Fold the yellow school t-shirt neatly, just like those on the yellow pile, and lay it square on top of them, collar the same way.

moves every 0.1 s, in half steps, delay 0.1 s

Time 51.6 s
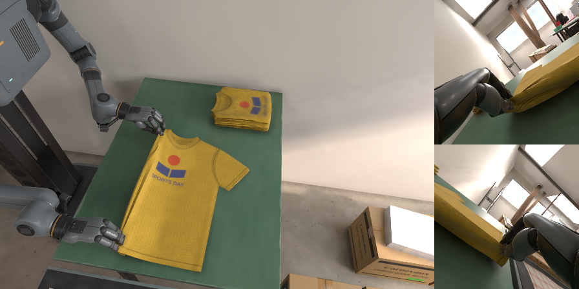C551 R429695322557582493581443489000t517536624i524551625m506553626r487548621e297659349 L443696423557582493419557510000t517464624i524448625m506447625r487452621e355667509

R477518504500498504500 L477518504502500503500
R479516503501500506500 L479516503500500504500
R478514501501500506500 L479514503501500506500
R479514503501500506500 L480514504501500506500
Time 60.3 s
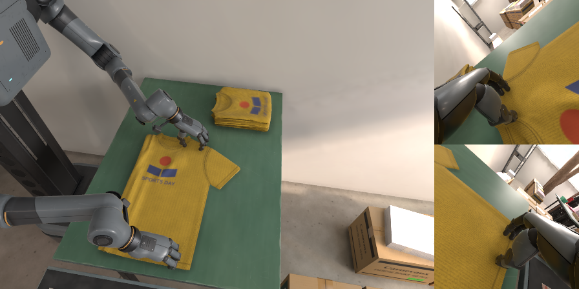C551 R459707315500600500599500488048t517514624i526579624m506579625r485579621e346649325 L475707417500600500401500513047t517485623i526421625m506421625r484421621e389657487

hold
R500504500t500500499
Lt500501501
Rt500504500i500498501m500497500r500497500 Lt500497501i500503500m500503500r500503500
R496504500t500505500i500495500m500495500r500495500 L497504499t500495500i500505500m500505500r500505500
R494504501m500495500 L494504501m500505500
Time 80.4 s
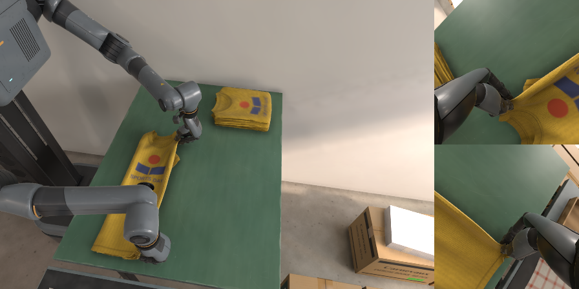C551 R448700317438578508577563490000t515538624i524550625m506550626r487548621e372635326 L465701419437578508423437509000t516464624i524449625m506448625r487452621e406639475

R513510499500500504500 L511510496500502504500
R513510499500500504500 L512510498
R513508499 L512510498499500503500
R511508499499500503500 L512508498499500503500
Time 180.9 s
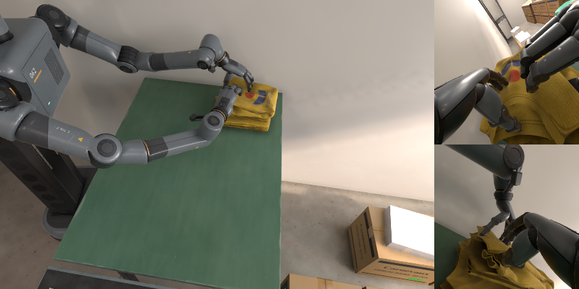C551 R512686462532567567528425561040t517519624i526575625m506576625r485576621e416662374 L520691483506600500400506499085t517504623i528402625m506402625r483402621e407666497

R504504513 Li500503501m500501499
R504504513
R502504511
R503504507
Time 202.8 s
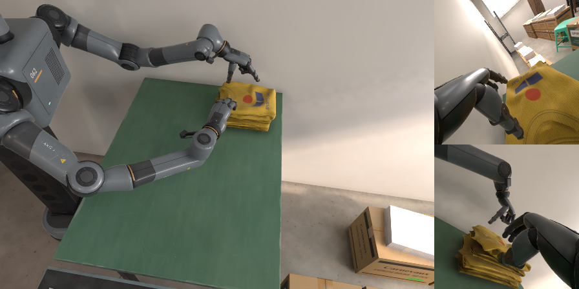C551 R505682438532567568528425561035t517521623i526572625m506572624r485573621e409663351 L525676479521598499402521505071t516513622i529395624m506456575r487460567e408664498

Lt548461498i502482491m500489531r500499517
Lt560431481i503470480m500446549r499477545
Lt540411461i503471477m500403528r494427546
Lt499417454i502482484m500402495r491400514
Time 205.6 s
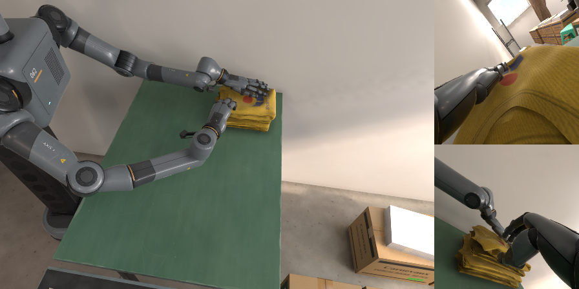C551 R505682438531567568528425561035t517521623i526572625m506572624r485573621e409663351 L529701475535594499406535504027t558397574i533360600m506347601r478356597e403672497

L500508500
hold
hold
hold
L500504500
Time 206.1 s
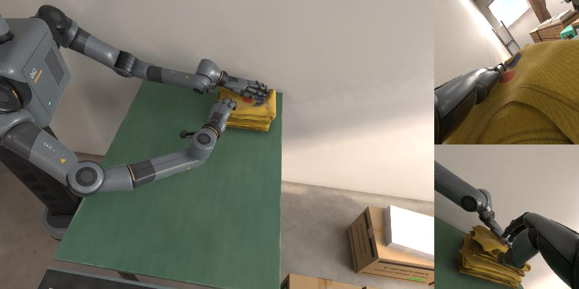C551 R505682438532567568528425561035t517521623i526572625m506572624r485573621e409663351 L529702475536593498407536504027t558397574i533360600m506347601r478356597e402672497

L500508500
L500510500
L500510500
Li500497496
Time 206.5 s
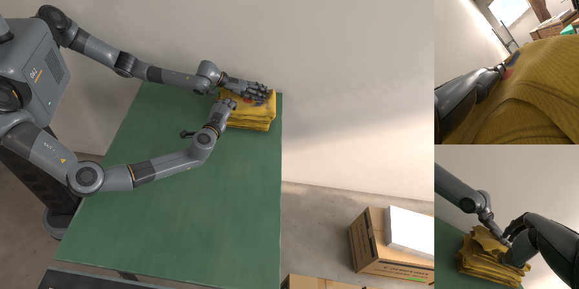C551 R505682438532567568528425561035t517521623i526572625m506572624r485573621e409663351 L529704475536593498407536504027t558397574i533360600m506347601r478356597e402672497

L502504502i500496495
L504504503
L505502505i501495493
L505500507
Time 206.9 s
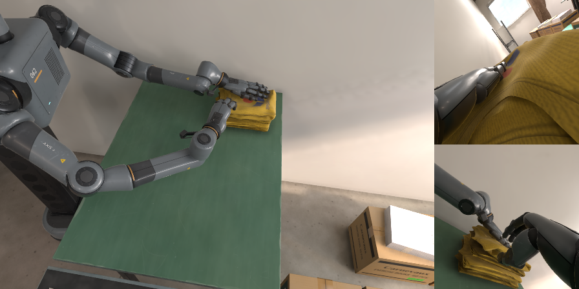C551 R505682438532567568528425561035t517521623i526572625m506572624r485573621e409663351 L529705475536593498407536504028t558397574i533358597m506347601r478356597e402672497

L506500509i501496494m500500501
L510500510i500497494
L510500510i500498497
L508500510i500499498
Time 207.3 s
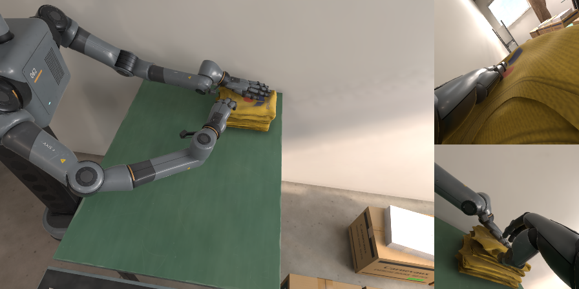C551 R505682438532567568528425561035t517521623i526572625m506572624r485573621e409663351 L531705477536593498407536504029t558397574i534356595m506346601r478356597e403671497

L508500510i500499499
L507500507
L505500505i500498497
Li500499499
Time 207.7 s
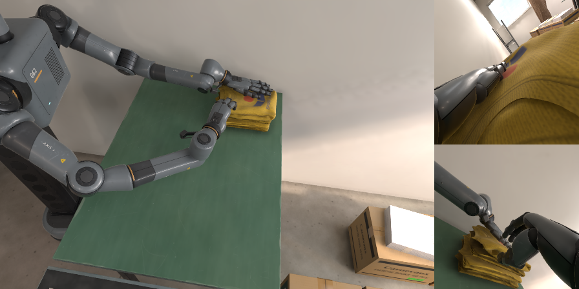C551 R505682438532567568528425561035t517521623i526572625m506572624r485573621e409663351 L532705479536593498407536504029t558397574i534355594m506347601r478356597e405669497

hold
Lm500501500
hold
hold
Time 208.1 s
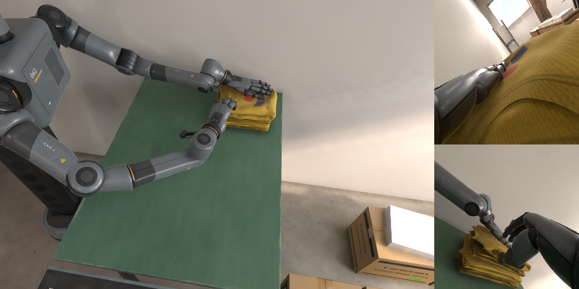C551 R505682438532567568528425561035t517521623i526572625m506572624r485573621e409663351 L533705479536593498407536504029t558397574i534355594m506347602r478356597e405669497

hold
L500490500
L498478500
L500468500
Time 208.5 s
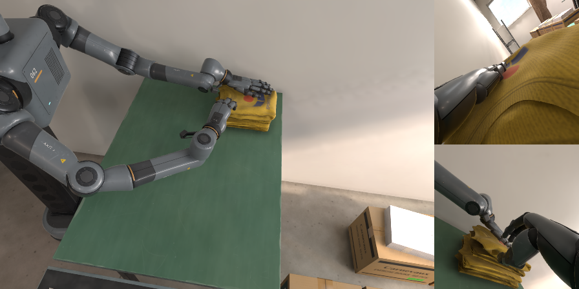C551 R505682438531567568528425561035t517521623i526572625m506572624r485573621e409663351 L533703479536593498407536504029t558397574i534355594m506347601r478356597e405669497

L498464500502502502500
L496462501
L490460498500502502500
L482458497500502502500
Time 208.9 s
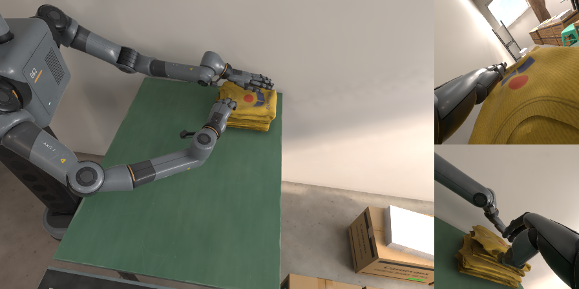C551 R505682438531567568528425561035t517521623i526572625m506572624r485573621e409663351 L532696479535594499406535505029t558397574i534355594m506347601r478356597e405668499

L476456496500502502500
L472460497500502502500
L470460495500502502500
L470466495502502502500
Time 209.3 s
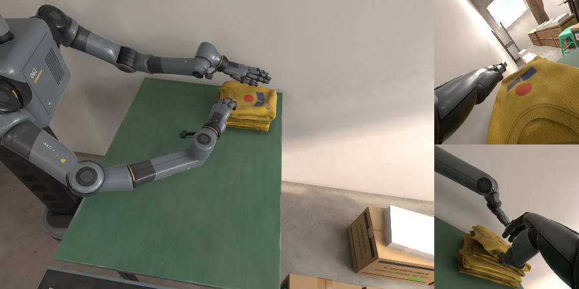C551 R505682438531567568528425561035t517521623i526572625m506572624r485573621e409663351 L527687478534594498406534506029t558397574i534355594m506347601r478356597e403670502

L469468494502502502500
L466472496500502502500
L466474496500502502500
L469476494500502502500
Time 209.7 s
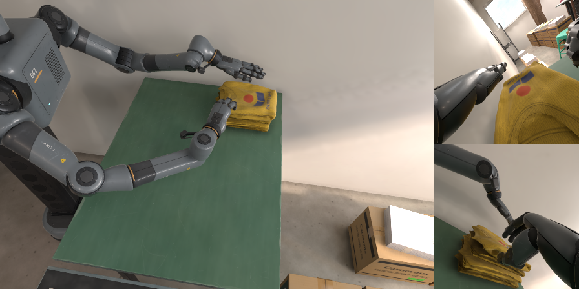C551 R505682438531567568528425561035t517521623i526572625m506572624r485573621e409663351 L520680477533594498406533507029t558397574i534355594m506347601r478356597e401672504

L469482494499502504500
L470486495
L474488495502502502500
L486492498
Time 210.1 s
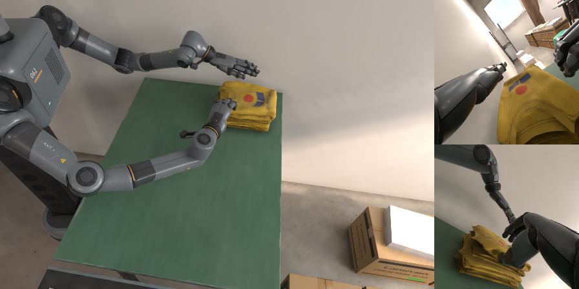C551 R505682438531567568528425561035t517521623i526572625m506572624r485573621e409663351 L513677475531595497405531508029t558397574i534355594m506347601r478356597e398674506

L496496499
hold
hold
R497498495500502500500t500495500i501505500m500505500r500505500 L495502493
R492496490t500490500i501511500m500511500r499510500 L490504488
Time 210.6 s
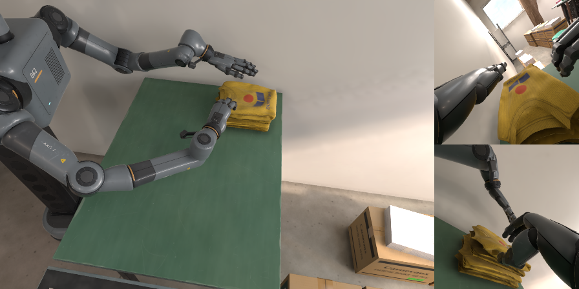C551 R505682438531567568528425561035t517521623i526572625m506572624r485573621e409663351 L512676475531595497405531509029t558397574i534355594m506347601r478356597e398675507

R485494481498504502500t500485500i501516500m500515500r499515500 L489506482500498498500
R480494474498506502500t500482500i502517500m500517500r498517500 L487508479
R473492467498508502500t500481500i502517500m500518500r498518500 L485510479
R468488462498508502500t500482499i502516499m500518500r499517500 L485510479
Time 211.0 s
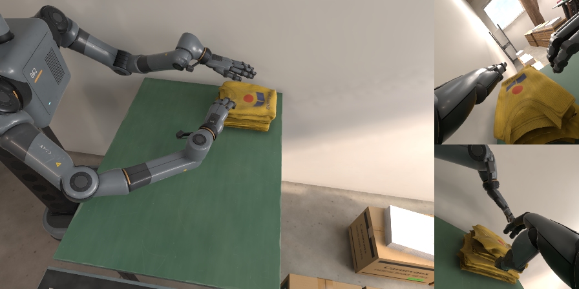C551 R502681434533568566530426560064t517507624i527588625m506587625r484588621e406663345 L510677472531595498405532508029t558397574i534355594m506347601r478356597e396676505

R463486455498508502500t500487498i501512498m500514500r499510500 L485512479498498498500
R460486452495510503500i501507498r499507500 L484516479
R458486450495510503500r500504500 L483516481
R459484448495510503500 L483518481500498498500
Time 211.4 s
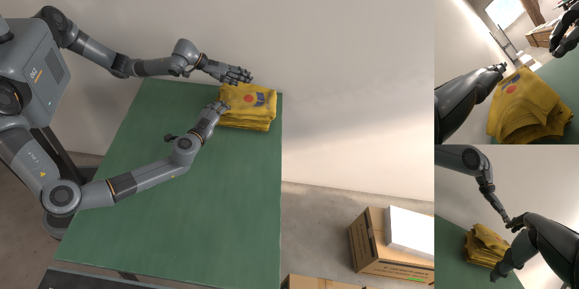C551 R495679425536570562536428560096t516488622i529605624m506606625r482604621e398661333 L507680467533595497406533507029t558397574i534355594m506347601r478356597e393679504

R459486448495512503500 L485520483
R459486448495512503500 L484520485
R459486448495510503500 L484524487500500498500
R460488450497510504500 L484528487500498498500
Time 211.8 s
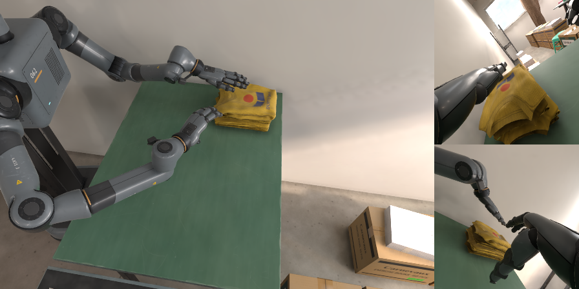C551 R486676413540573556543431559096t516487622i529606623m506607625r482607621e387655321 L504684463533594498406533506029t558397574i534355594m506347601r478356597e390682502

R463488455497510504500 L484530487500498498500
R467488459497508504500 L484530489
R473490467496506501500 L487532492
R476492473496506501500 L491532494500498498500
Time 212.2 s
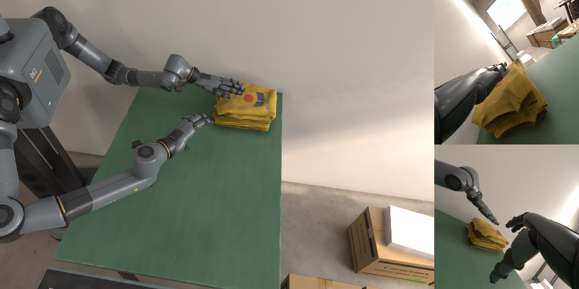C551 R478673403542575551549434557096t516487622i529606623m506607625r482607621e376649314 L500690461535594498406535506029t558397574i534355594m506347601r478356597e386686501

R485494481 L492532497e485510503
R490498488 L494528497e487508504
R495500493 L496528497498498498500e488506500
R500500498500502500500 L498526498
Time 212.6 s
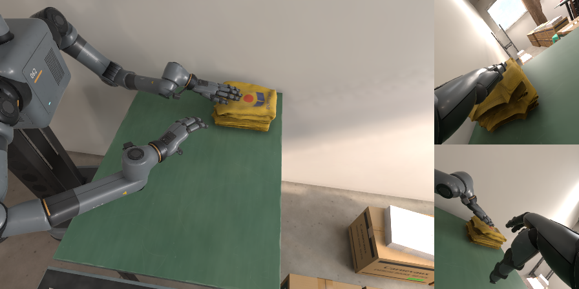C551 R475672398543576548551435557096t516487622i529606623m506607625r482607621e371646311 L498697460536593499407536505029t558397574i534355594m506347601r478356597e382688501

L498526500
L498522500
L498520500
L500516500500500498500
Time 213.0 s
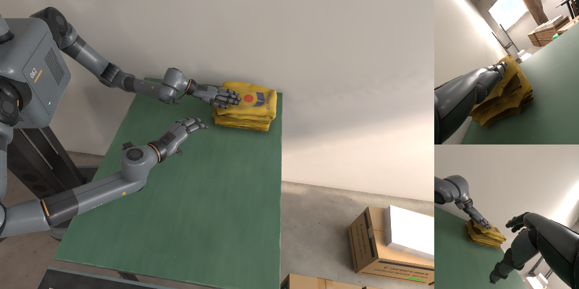C551 R475672398544576548551435557096t516487622i529606623m506607625r482607621e371646311 L498702459537593498407537504029t558397574i534355594m506347601r478356597e380689501

L500510500
L500504500
hold
hold
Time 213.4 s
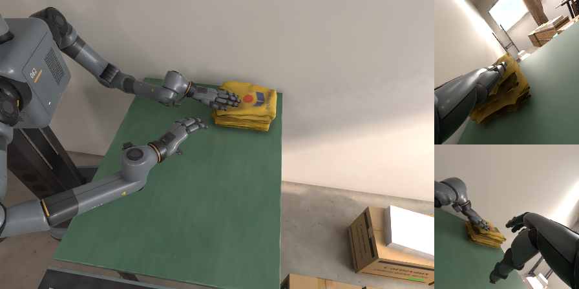C551 R475672398544576548551435557096t516487622i529606623m506607625r482607621e371646311 L498704459538593499408538504029t558397574i534355594m506347601r478356597e379689500

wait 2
L500502500
L500504500m500499500
L500506500
L500506500i500501501m500500501
hold
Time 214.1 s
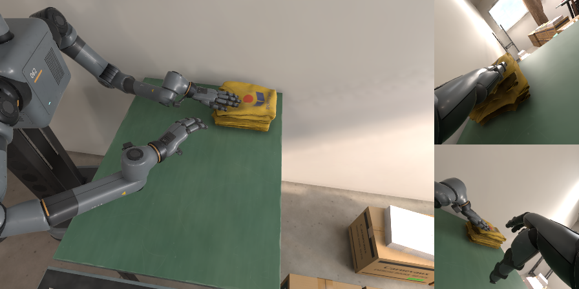C551 R475672398544576548551435557096t516487622i529606623m506607625r482607621e371646311 L498705459538593498408538504030t558397574i534355593m506346600r478356597e379690500

Li500502502m500502502
Li500504504
hold
Li500503503
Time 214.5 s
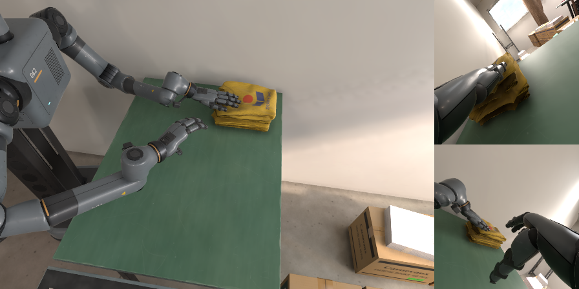C551 R475672398544576548551435557096t516487622i529606623m506607625r482607621e371646311 L498705459538592498408538504029t558397574i533356595m506347601r478356597e379690500

Lt501500500i500502502
hold
L500498500
L500490500
L498482500i500501501
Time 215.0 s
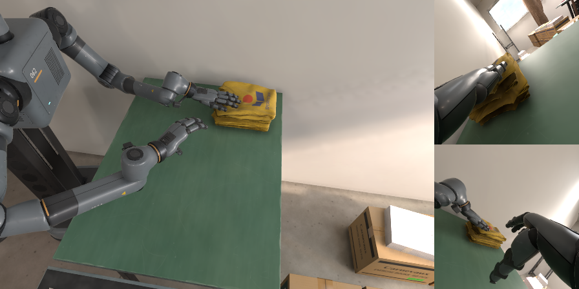C551 R475672398544576548551435557096t516487622i529606623m506607625r482607621e371646311 L498705459538593498408538504028t559397574i533358597m506347601r478356597e379690500

L498476500t499500500
L496472499i500499500
L496468499500498500500i500499499
L491464496500496502500i500499499m500500499
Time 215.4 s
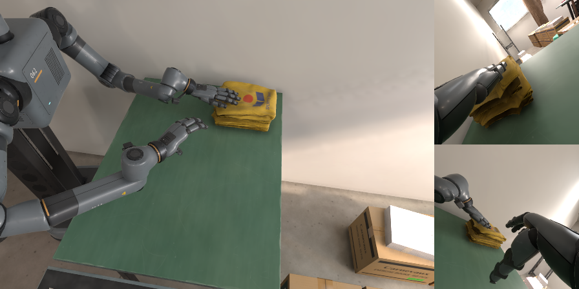C551 R475672398544576548551435557096t516487622i529606623m506607625r482607621e371646311 L497700459538593499407538504028t558397574i533358597m506348602r478356597e380689501

L483458493500496502500
L477456490500496502500e508496503
L474454487501494504500e516490515
L470454486501492504500e516488511
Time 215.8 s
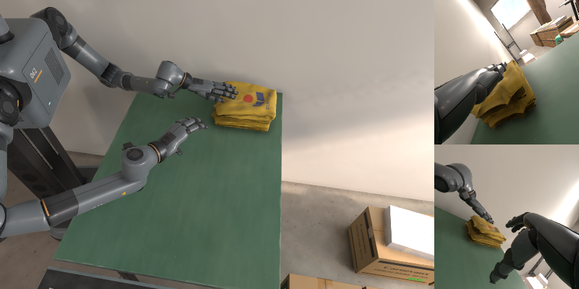C551 R475672398544576548551435557096t516487622i529606623m506607625r482607621e371646311 L494691457536593500407536500028t558397574i533358597m506348601r478356597e381689500

L470458486499492504500
L470462486499494504500
R498500500 L472464485502496502500
L472466485502496502500e511494496
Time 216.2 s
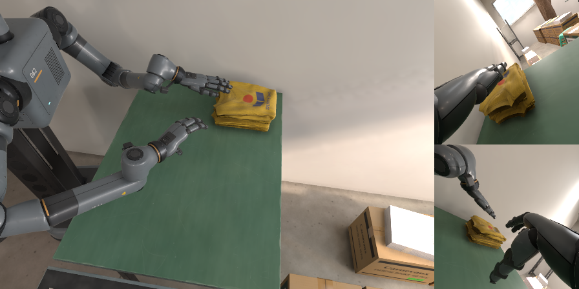C551 R475672398544576548551435557096t516487622i529606623m506607625r482607621e371646311 L487682454534594501406534495028t558397574i533358597m506348601r478356597e383687500

L472468485499496504500e514492501
L472470487499496504500e515490505
L470472484500496502500e514492501
L468472484500496502500e509494494
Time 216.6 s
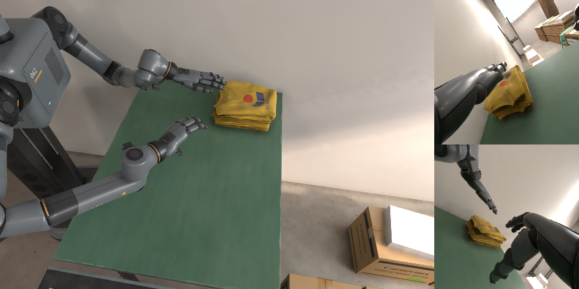C551 R475672398544576548551435557096t516487622i529606623m506607625r482607621e371646311 L481675451532595502406532492028t558397574i533358597m506348601r478356597e386686500

L468474484502496502500
L469476482500496502500e510494492
L467478482500496502500e516490503
L476484488e517488509
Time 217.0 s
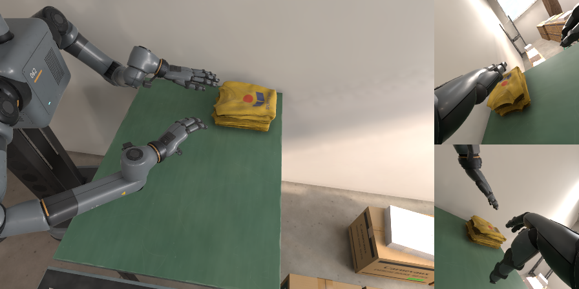C551 R475672398544576548551435557096t516487622i529606623m506607625r482607621e371646311 L474670448532595503406532489028t558397574i533358597m506348601r478356597e387685499

L489494494e509492506
L498500500500500502500
L500500500
hold
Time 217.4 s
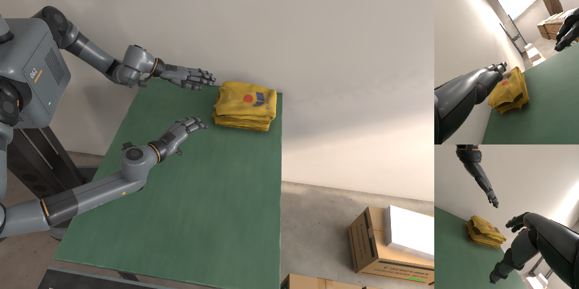C551 R475672398544576548551435557096t516487622i529606623m506607625r482607621e371646311 L472669446531595504406531489028t558397574i533358597m506348601r478356597e389683500

hold
hold
hold
hold
